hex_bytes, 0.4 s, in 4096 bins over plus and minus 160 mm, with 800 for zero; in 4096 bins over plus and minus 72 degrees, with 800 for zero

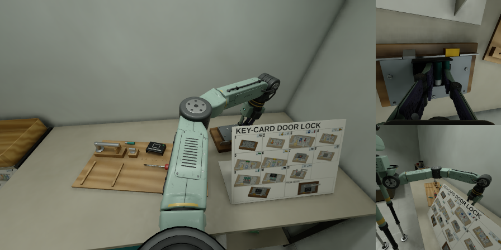R 266 505 533, -21 97 -6, -96 -22 -18, 19. Base. Camera 1355, 0 66 75, 100 0 0

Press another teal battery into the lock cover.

7FB8367C793E7E6800D81800800800
